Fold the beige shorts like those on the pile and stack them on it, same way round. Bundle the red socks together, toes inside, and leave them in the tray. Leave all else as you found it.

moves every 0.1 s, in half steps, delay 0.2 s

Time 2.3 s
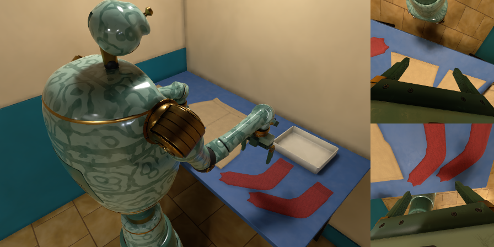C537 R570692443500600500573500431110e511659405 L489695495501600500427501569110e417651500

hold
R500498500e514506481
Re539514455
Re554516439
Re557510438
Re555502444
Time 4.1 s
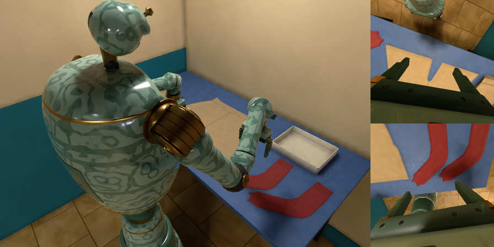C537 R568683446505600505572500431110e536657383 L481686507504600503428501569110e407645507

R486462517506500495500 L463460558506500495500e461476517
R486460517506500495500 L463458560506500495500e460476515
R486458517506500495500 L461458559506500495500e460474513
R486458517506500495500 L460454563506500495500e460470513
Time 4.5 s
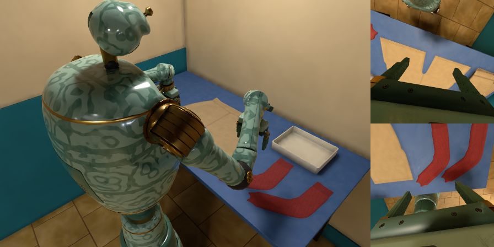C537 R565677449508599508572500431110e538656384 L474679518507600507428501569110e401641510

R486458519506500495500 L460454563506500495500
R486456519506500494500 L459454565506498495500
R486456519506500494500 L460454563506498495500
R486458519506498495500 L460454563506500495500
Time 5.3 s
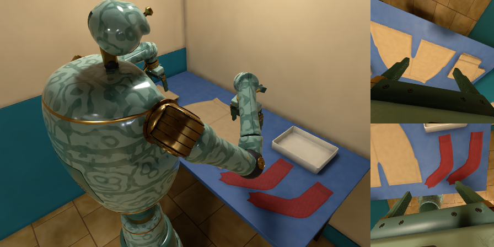C537 R559658458517597518573500431110e548646388 L457659546515598515428500569110e384628514

R487464515506500495500 L465460552506500495500
R488466513506500495500 L468464551506500495500
R490466514506500495500 L469466547e493490502
R490468514505500497500 L472468544503500497500
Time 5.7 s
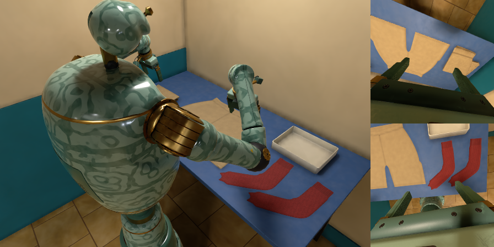C537 R556650461520596521573500431110e552640390 L450651558517597518428500569110e381623515

R490472512503500497500 L476470539505498497500
R493476510503500497500 L477472535505498497500
R493478508503500497500 L480476531
R494484505 L485484521502500499500
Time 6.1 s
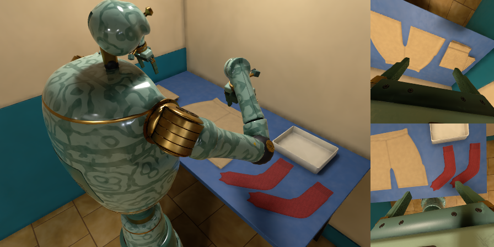C537 R555644464523594524572500431110e555635393 L445644566519596520427500569110e380621516

hold
hold
hold
hold
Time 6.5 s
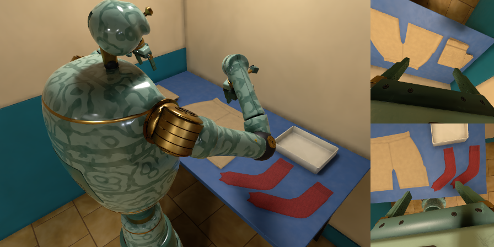C537 R554642464524594524572500431110e556633394 L443643569520596521427500569110e380620516

R498502499 L500500500
R498508499e500508500 L500506500e495498503
R500516500e502518499 L500516500e489498503
R500526500e504528499 L500528500e484504504
R500536500e504536499 L500536500e484514504
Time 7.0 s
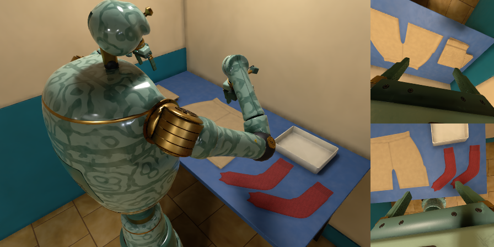C537 R554643464524594524572500431110e555634394 L443643569520596521427500569110e379619517

R500548500e502546499 L500546500e487522502
R500552500e501552498 L500552500e487528500
R500550500e502550499 L500550500e491530501
R500544500e506544500 L501544498e493532502
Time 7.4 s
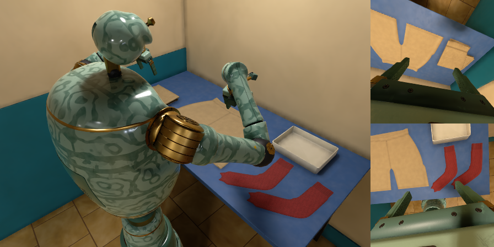C537 R554652464524594524572500431110e556644394 L443653569520596521427500569110e376624517

R501542498e508542500 L501542498e495532503
R501542498e508542500 L500542500e495532503
R500544500e508542500 L500542500e495534503
R500540500e510540501 L500540500e495534503
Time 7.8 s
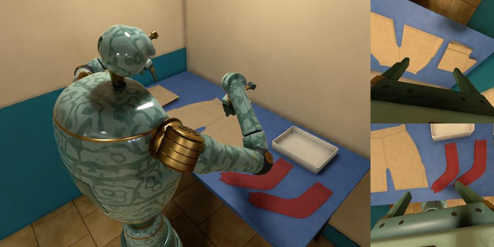C537 R554662464524594524572500431110e557654394 L443662569520596521427500569110e375630518

R500542500e510540501 L498542499e495534503
R500540500e510540501 L499540498e497534503
R500542500e508542500 L501542498e497534503
R501540498e510540501 L500540500e497532503
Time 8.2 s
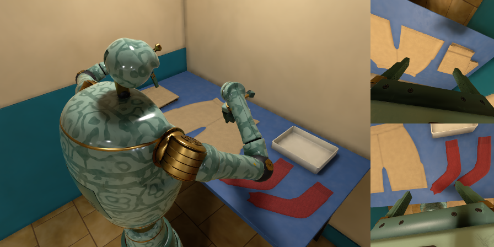C537 R554670465524594524572500431110e559660394 L443670569520596521427500569110e374636518

R499540498e512540502 L500540500e497534503
R498540499e512538502 L501540498e497534503
R500542500e512538502 L499540498e497532503
R500542500e512540502 L498542499e497532503
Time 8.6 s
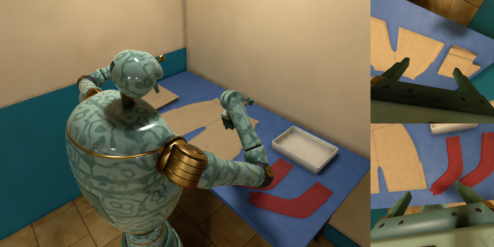C537 R554679464524594524572500431110e561668394 L443679569520596521427500569110e373643519

R501542498e512540502 L500542500e497534503
R500540500e512540502 L500542500e497532503
R500536500e513536504 L500536500e497530503
R499536498e515536505 L499536498e497530503
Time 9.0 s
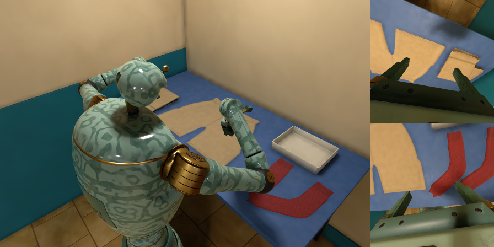C537 R554688464524594524572500431110e563677395 L443688569520596521427500569110e372650519

R499532498e520530504 L499530498e495530503
R498522499e517522505 L499522498e497524503
R500510500e511510504
hold
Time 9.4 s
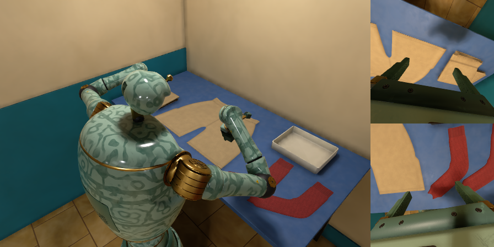C537 R554696464524594524572500431110e567685396 L443696569520596521427500569110e371658520

R499498498
hold
hold
R500502500
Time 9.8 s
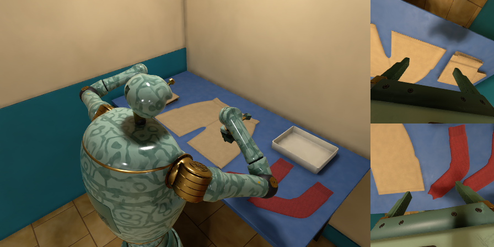C537 R554697464524594524572500431110e568685396 L443697569520596521427500569110e371658520

B501502497
B504507488
B508513475
B513520462
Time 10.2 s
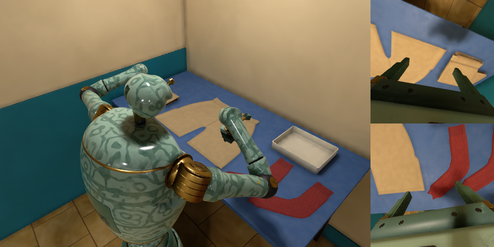C537 R554697464524594524572500431110e567685396 L444697569520596521428500569110e372658523

B517527450
B521532439
B524536431
B527540425
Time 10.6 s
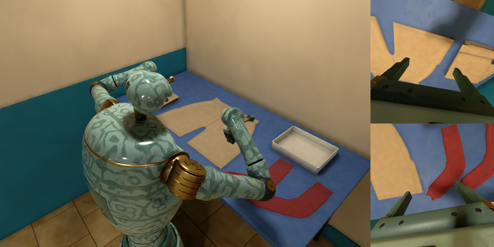C537 R558697462526594522565500424110e564685393 L458697577522596519435500576110e382658537

B528541422
B528541422
B527540423
B526538427
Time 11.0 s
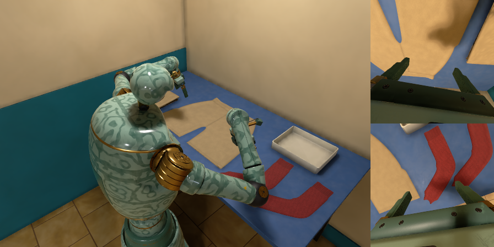C537 R565697456530594516547500412110e556685387 L492697590525596514452500588110e408658566

B523535435
B520531444
B516525454
B511518466
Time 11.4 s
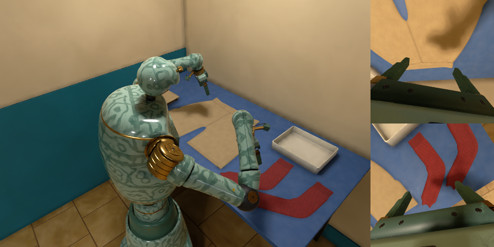C537 R570697449533594509528500404110e547685383 L527697595528596508472500596110e440658589

B506510480
hold
hold
hold
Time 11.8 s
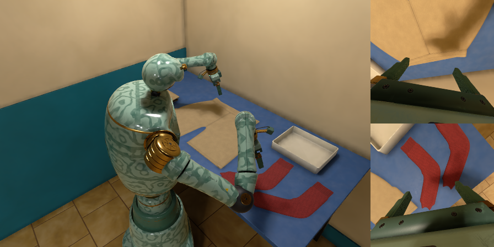C537 R572697445533594506517500402110e543685382 L545697595528596505482500598110e458658598

hold
hold
R500498500
R504498501499496496500
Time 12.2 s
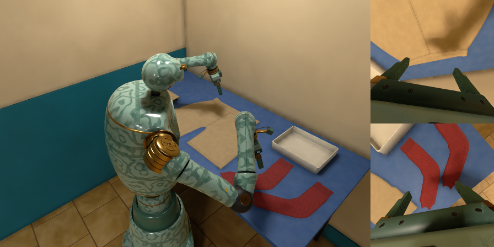C537 R572697445533594506517500402110e543685382 L545697595529596505482500598110e458658598

R509496505495490490500
R514494509493484483500
R519490512490480478500
R524486516487474473500
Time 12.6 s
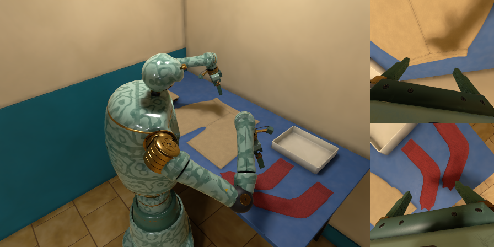C537 R573697445536593505521498402110e543685382 L545697595529596505482500598110e458658598

R530478520483468466500
R530472526479462460500
R530464532474458454500
R529456540472454449500e500508519
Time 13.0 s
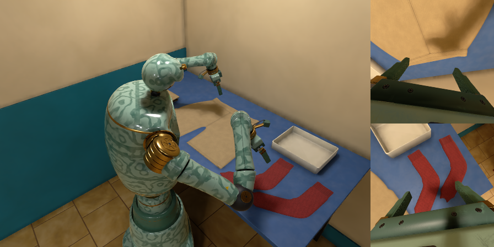C537 R578694448552585505536483408110e543685384 L544697595528596505482500598110e458658598

R525446547465450443500e500510521
R517438555456444440500e500506521
R508436561443442439500e503500518
R502448561435442440500e504498514
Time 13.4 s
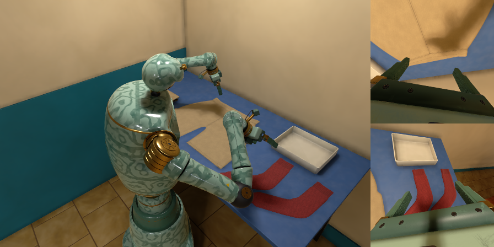C537 R585685457577563510551449431110e544685388 L545697595528596505482500598110e458658598

R499464556428446447500e504496507
R499478550422448453500e505494506
R500490548417452458500e505490504
R499500546413454457500e506490502
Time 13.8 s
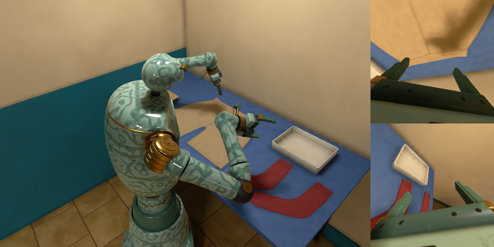C537 R586674469591535523539409486110e545684391 L544697595528596505482500598110e458658598

R499506546411454456500e504488499
R496510547408454453500e504488499
R496512549407454449500e506486500
R493512550406452444500e505488497
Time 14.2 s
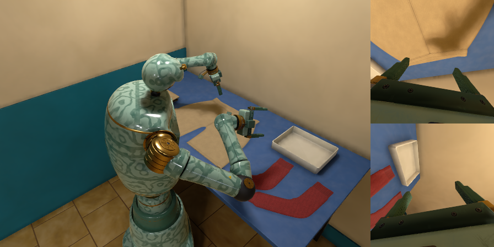C537 R586673479591525535503415552110e546682392 L544697595528596505482500598110e458658598

R492506552405450433500e504490495
R487490557410448418500e503492490
R480472559422448407500e500498487
R472460556436450403500e495504484
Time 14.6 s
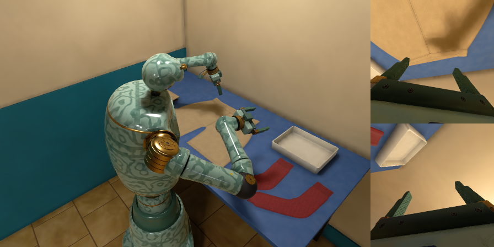C537 R585675490585517550454475585110e548679392 L545697595529596505482500598110e458658598

R461462551445452400500e493508481
R449470545452454397500e492510479
R436480537456456397500e492510479
R429490528462458398500e492510479
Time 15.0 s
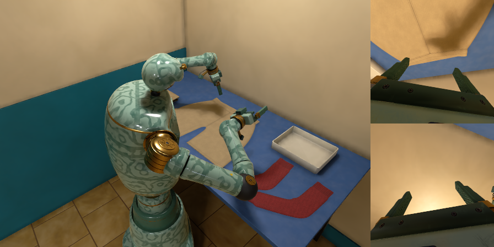C537 R578668504563492577443563552110e547679389 L544697595529596505482500598110e458658598

R425502519468458400500e490514478
R422512510472458406500e487514479
R417524504475458411500
R409534504477454418500
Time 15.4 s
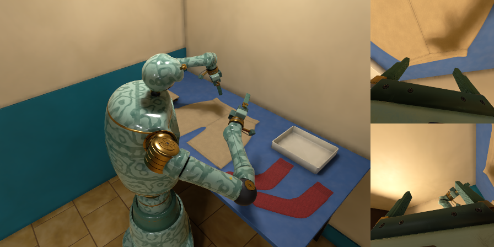C537 R565666509531483593487597522110e546681386 L544697595528596505482500598110e458658598

R401544507475448425500
R395552508472442433500
R394560503469440436500
R404568492466440439500
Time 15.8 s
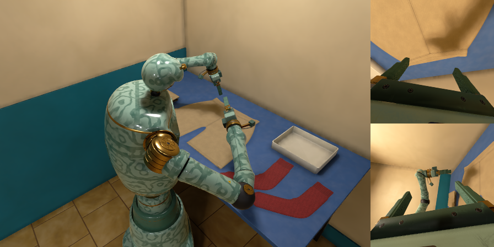C537 R543675511486497599547588510110e545682385 L545697595528596505482500598110e458658598

R420574480466444441500e521464534
R440578469465446443500e517470534
R460578461465450443500e517470534
R481576454464454445500e515466532
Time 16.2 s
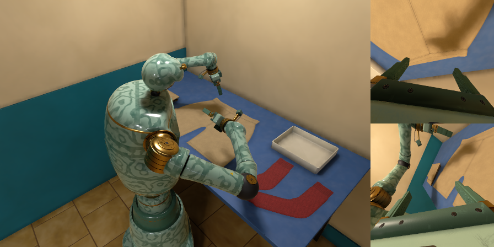C537 R526687510456527586573567516110e548677390 L544697595528596505482500598110e458658598

R499570449466456448500e513466531
R514560448467460450500e510468530
R526552449467464450500e510470530
R534542452468466453500e508470530
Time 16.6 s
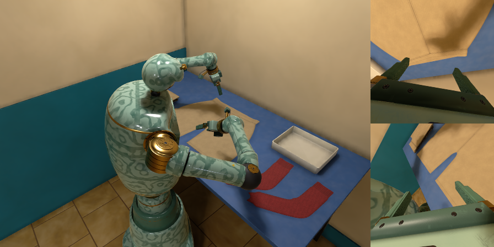C537 R521704501450565558587539531110e551671397 L545697595529596505482500598110e458658598

R541534454472470456500e506472527
R544524459474474461500e506474523
R545518462476476463500e504476522
R546510466477480466500e504478522
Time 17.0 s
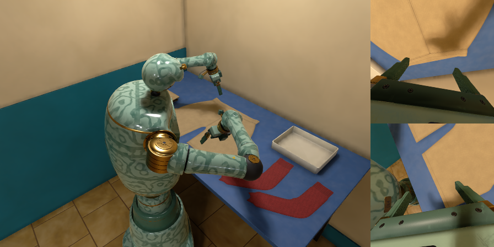C537 R529714489468591528586516548110e553664403 L545697595529596505482500598110e458658598

R544504472480482471500e502480520
R539502476483486474500e501484517
R533498481486488477500e500486515
R526496485489490482500e501488511
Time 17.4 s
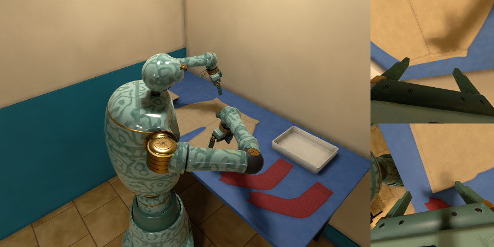C537 R539716483487599509580505560110e553660406 L545697595529596505482500598110e458658598

R520496489491492487500e501492509
R515498492492496491500e501496504
R507498496495498494500e501496504
hold
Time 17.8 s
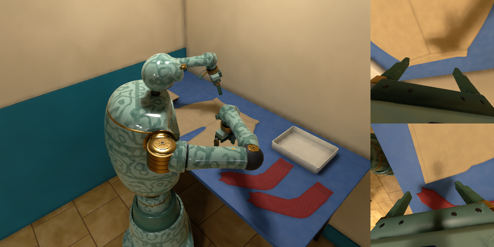C537 R544716480498600501576500565110e554659408 L545697595528596505482500598110e458658598

hold
R500498500
hold
hold
R498504499500500500460 L480500504499498502460
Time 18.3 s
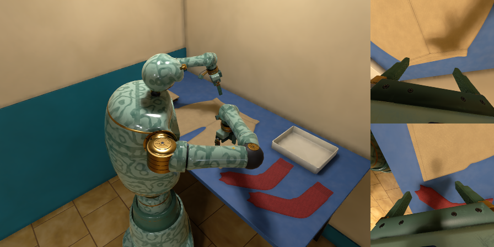C537 R545715480500600500576500565110e554658408 L545697595529596505482500598110e458658598

R498506499500500500460 L461500511499496502460
R498508499500500500471 L445500515499494502460
R498508499 L439502515499492504488
R498510499 L435506516498492506500
